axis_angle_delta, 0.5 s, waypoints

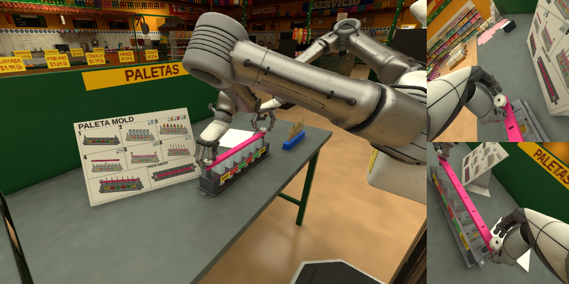R 572 -115 937, 1 0 -100, 86 50 0, 42, tips 14 21 134, 26 79 135, 7 80 135, -11 44 71. L 571 275 936, 0 0 -100, 5 -100 0, 42, tips 14 -22 134, 26 -80 135, 7 -80 135, -11 -43 71. Base. Camera 122 742 1328, 60 -67 -44, -75 -67 -1

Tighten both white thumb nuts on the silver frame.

right position: 0.0 0.0 0.0; rotation: 0.01 0.03 -1.00 5.1; gripper: 2.4; thumb: 0.2 1.0 0.0; index: 0.0 -0.9 0.0; middle: 0.0 -0.9 0.0; ring: 0.0 0.0 0.0
left position: 0.0 0.0 -0.1; rotation: 0.00 0.03 -1.00 4.8; gripper: 2.6; thumb: 0.1 -0.6 0.0; index: 0.0 1.0 0.0; middle: 0.0 1.0 0.0; ring: 0.0 0.0 -0.1
base: 0.0 0.0 0.0
